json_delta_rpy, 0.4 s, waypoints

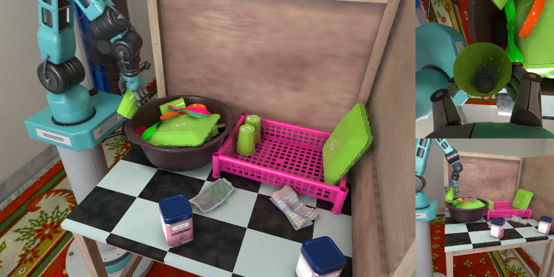R 258 66 244, -23 20 -95, 96 -10 -25, 60, tips 0 -40 122, 19 35 123, 0 35 123, -19 32 123. Camera 899 -741 775, -32 75 -58, 92 39 -1

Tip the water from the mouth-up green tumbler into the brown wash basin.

{"arm": {"position": {"x": -10.2, "y": 1.9, "z": -15.8}, "rotation": {"roll": -14.3, "pitch": 5.0, "yaw": -0.6}, "grip": 0.42, "thumb": {"thumb_x": 0.0, "thumb_y": 17.6, "thumb_z": -1.8}, "index": {"index_x": 0.0, "index_y": -8.9, "index_z": -0.8}, "middle": {"middle_x": 0.0, "middle_y": -8.7, "middle_z": -0.8}, "ring": {"ring_x": 0.0, "ring_y": -10.4, "ring_z": -1.9}}}
